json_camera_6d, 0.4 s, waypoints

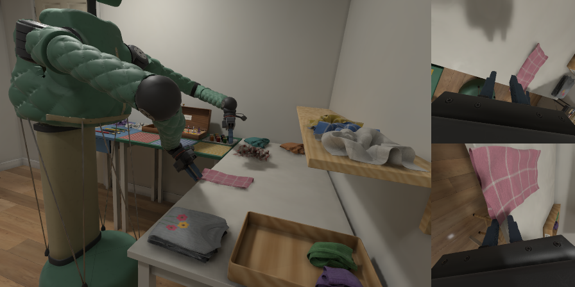R -82 155 1055, 63 76 -13, 65 -62 -44, 20. L 84 -13 1253, 3 99 -17, 1 -17 -99, 30. Base. Camera 1213, 8 -96 -25
{"right": {"position": [-0.082, 0.155, 1.055], "rotation": [0.416, -0.196, 0.888, 0.653, -0.615, -0.441], "gripper": 0.020}, "left": {"position": [0.084, -0.013, 1.253], "rotation": [0.999, -0.031, 0.011, 0.005, -0.166, -0.986], "gripper": 0.030}, "base": [0.000, 0.000, 0.000]}

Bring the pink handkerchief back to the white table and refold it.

{"right": {"position": [-0.085, 0.158, 1.046], "rotation": [0.415, -0.197, 0.888, 0.653, -0.616, -0.442], "gripper": 0.020}, "left": {"position": [0.084, -0.013, 1.253], "rotation": [0.999, -0.031, 0.011, 0.005, -0.166, -0.986], "gripper": 0.030}, "base": [0.000, 0.000, 0.000]}
